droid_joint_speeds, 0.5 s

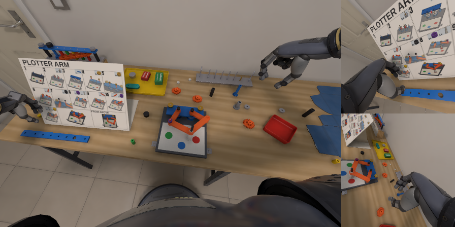R joints 12 72 24 129 90 -94 11, 390 -349 1109, 0 -1 -100, 91 42 0, 30, tips 16 24 124, 24 69 126, 7 70 125, -10 40 66, -22 39 59. L joints 0 65 9 110 -129 73 -152, 490 473 938, 0 0 -100, -98 -22 0, 32, tips 15 -23 124, 24 -70 126, 6 -71 126, -10 -41 66, -21 -39 59. Torso joints 693. Base. Camera 121 -9 1392, 55 -8 -83, -14 -99 0

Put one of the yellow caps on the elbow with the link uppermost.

[0.00, 0.00, -0.01, 0.00, 0.00, 0.01, 0.00, 0.69, 0.000, 0.000, 0.000, 0.000, 0.000, 0.000, 0.000, 0.000, 0.000, 0.000, 0.000, 0.000, 0.000, 0.000, 0.000, 0.37, 0.07, -0.19, -0.23, 0.06, 0.09, 0.00, 0.66, 0.000, 0.000, 0.000, 0.000, 0.000, 0.000, 0.000, 0.000, 0.000, 0.000, 0.000, 0.000, 0.000, 0.000, 0.000, 0.000, 0.000, 0.000, 0.002]
